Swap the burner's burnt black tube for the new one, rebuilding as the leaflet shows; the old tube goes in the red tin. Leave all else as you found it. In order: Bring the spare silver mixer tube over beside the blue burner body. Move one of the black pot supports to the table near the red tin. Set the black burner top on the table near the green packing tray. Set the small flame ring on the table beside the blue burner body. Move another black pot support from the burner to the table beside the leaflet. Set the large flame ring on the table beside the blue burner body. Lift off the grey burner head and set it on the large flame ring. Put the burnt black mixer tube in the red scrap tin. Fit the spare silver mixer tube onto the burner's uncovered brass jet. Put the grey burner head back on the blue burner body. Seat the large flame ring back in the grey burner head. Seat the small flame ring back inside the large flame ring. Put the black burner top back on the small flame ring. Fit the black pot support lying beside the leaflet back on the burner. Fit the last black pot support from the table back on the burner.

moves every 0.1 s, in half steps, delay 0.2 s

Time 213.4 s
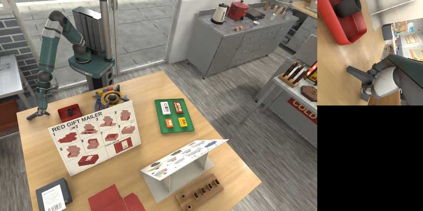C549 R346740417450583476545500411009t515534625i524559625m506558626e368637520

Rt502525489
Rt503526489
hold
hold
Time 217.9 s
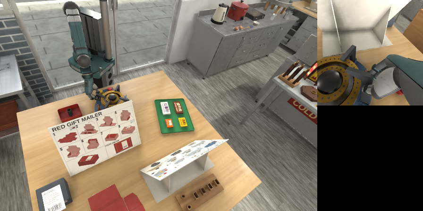C549 R432720446542589515474528408006t515536624i524557626m506557625e384629539

R493502521475496493500
R494502513485498496500
R497500506
hold
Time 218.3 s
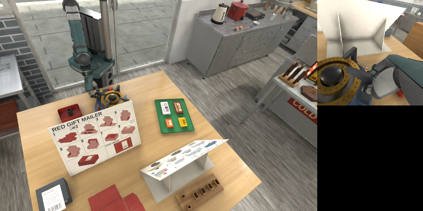C549 R431721450547588501478512403006t515536624i524557626m506557625e381627548

R500498500500500500500
R500498502498500498500
R495502509489500495500
R490506517483502492500
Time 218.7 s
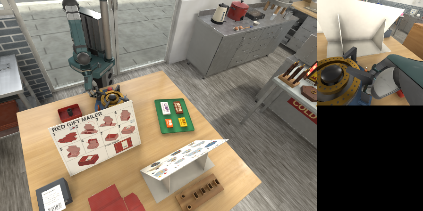C549 R431721450548588500478512403006t515536624i524557626m506557625e380627549

R490508519481502490500
R494512515481500492500
R499514508
R501514504
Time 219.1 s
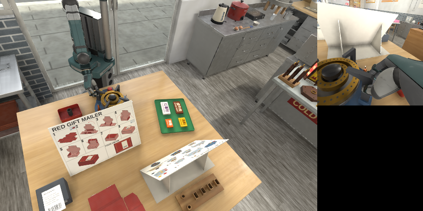C549 R430722453553584489477501403006t515536624i524557626m506557625e379627552

R500512502500500500500
R498508500
R498504500
hold
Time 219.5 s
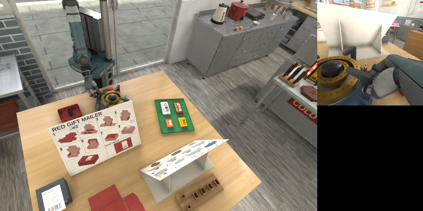C549 R430725454554583486477498403006t515536624i524557626m506557625e379627551

Ri497485494
hold
R500502500t502519493i497489496m500491496
Rt501507498i498496499m500497499
Rt500499500i499501500m500501500
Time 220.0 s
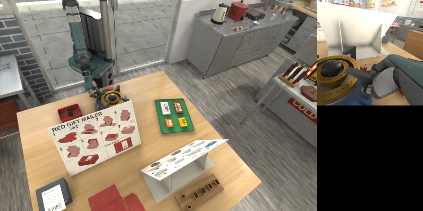C549 R430726454554583486477498403006t515536624i525556626m506557625e379627551

Rt500497500i500503500m499503500
Rt500495500i500505500m499505500
Rt500486499i500516499m500515499
Rt500488500i500513499m501512500
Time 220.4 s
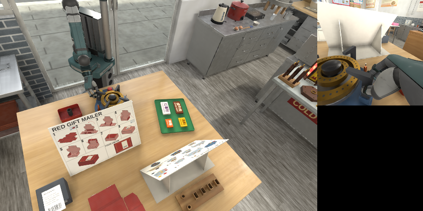C549 R430726454554583486477498403010t515534625i524559626m506559625e379627551

R500498500t500492500i500508499m501507500
Rt500498500
hold
hold
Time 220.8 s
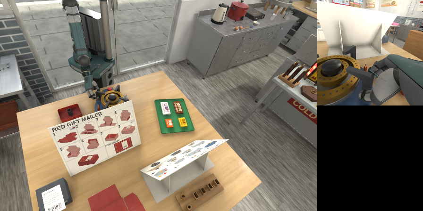C549 R430726454554583486477498403035t515522624i524572625m506572625e379627551

hold
R486480504500502500500
R475458507500504500500
R467440510504506501500
R467430506511508505500
R470422504519506508500
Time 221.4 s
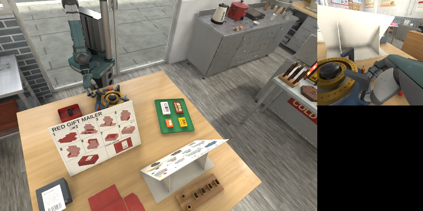C549 R427721454553583485476498403035t515522624i524572625m506571625e377626556

R472414504528506511500
R472410504532506510500
R474410501532506510500
R480426501527504509500
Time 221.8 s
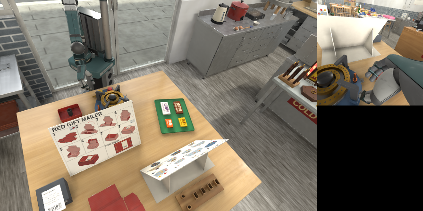C549 R420705456549587494471510405035t515522624i524572625m506571625e373626565

R484446500521502507500
R490470499
R498490500504500501500
R500500500
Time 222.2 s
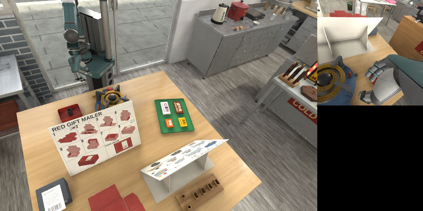C549 R415689457543590510466526410035t515522624i524572625m506571625e374626564

hold
hold
hold
hold
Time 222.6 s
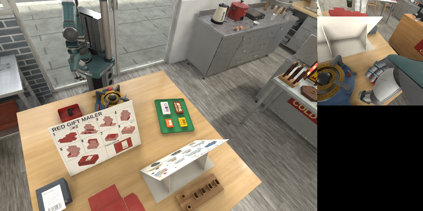C549 R415688457542590511466528410035t515522624i524572625m506571625e374626563

hold
hold
hold
hold
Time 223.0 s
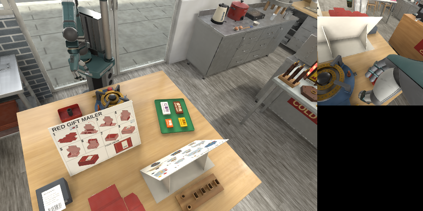C549 R415688457542590511466528410035t515522624i524572625m506571625e374626563

hold
hold
hold
hold
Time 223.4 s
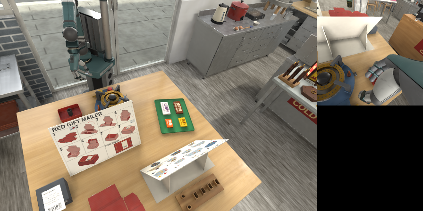C549 R415688457542590511466528410035t515522624i524572625m506571625e374626563

done
